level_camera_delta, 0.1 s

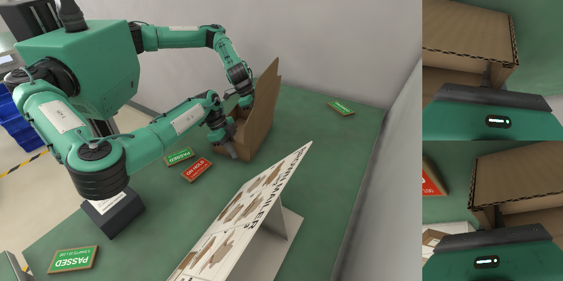R 49 532 533, 43 87 -25, 50 0 86, 9. L 169 532 736, 43 87 -25, 50 0 87, 9. Base. Camera 1339, -5 66 75, 100 7 0

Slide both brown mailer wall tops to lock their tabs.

R500502498498500499508 L500503498499501500510 B500500500
